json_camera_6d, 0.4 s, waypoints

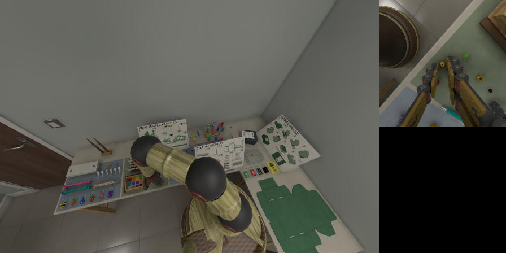R -251 460 1021, 0 61 79, -84 -43 33, 16. Base. Camera 1110, 0 -61 -79
{"arm": {"position": [-0.251, 0.460, 1.021], "rotation": [-0.537, 0.667, -0.517, -0.844, -0.426, 0.327], "gripper": 0.016}, "base": [0.000, 0.000, 0.000]}

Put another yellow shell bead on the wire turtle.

{"arm": {"position": [-0.251, 0.462, 1.024], "rotation": [-0.537, 0.667, -0.516, -0.844, -0.425, 0.329], "gripper": 0.006}, "base": [0.000, 0.000, 0.000]}
